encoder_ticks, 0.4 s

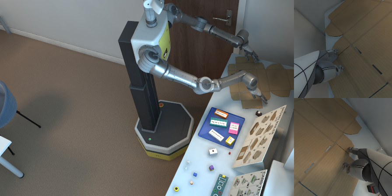R joints 55 4 -58 44 42 -63 33, 707 6 817, -35 -10 -93, 89 26 -37, 58, tips 26 88 116, 37 155 104, 6 169 106, -25 160 101. L joints 24 39 -31 81 37 -72 34, 621 393 817, -36 -5 -93, -92 -14 36, 59, tips 26 -88 116, 37 -156 103, 6 -170 105, -24 -160 101. Torso joints 863. Base. Camera 620 -1324 2587, -29 54 -79, 94 29 -15
2675,2094,1383,2550,2529,1336,2425,58,26,88,116,37,155,104,6,169,106,-25,160,101,2323,2497,1698,2970,2471,1230,2435,59,26,-88,116,37,-156,103,6,-170,105,-24,-160,101,863,0,0,2048

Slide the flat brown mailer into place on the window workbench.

2622,2122,1385,2658,2483,1282,2487,58,27,88,116,37,157,101,7,169,105,-25,160,100,2303,2491,1689,3000,2463,1212,2444,59,27,-88,116,37,-158,100,6,-170,105,-24,-160,101,863,0,0,2048
